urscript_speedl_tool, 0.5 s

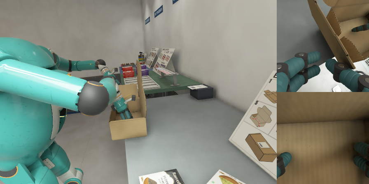R -64 375 700, 39 92 -1, 7 -4 -100, 93, tips 0 -56 145, 12 54 146, -12 54 146. L -157 274 986, 51 70 -50, -43 -29 -85, 7, tips 0 13 146, 12 -11 147, -12 -11 147. Base. Camera 1197, -3 29 96, 100 9 0

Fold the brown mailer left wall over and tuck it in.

speedl(in_tool([0.000, 0.000, 0.000, 0.00, 0.00, 0.00]), a=5) # right
rq_move(58) # right
set_thumb([0.000, 0.000, 0.000]) # right
set_index([0.000, 0.000, 0.000]) # right
set_middle([0.000, 0.000, 0.000]) # right
speedl(in_tool([0.051, 0.055, 0.007, -0.15, -0.19, -0.18]), a=5) # left
rq_move(149) # left
set_thumb([0.000, 0.056, -0.005]) # left
set_index([0.000, -0.041, 0.000]) # left
set_middle([0.000, -0.041, 0.000]) # left
set_base([0.000, 0.000, 0.000])
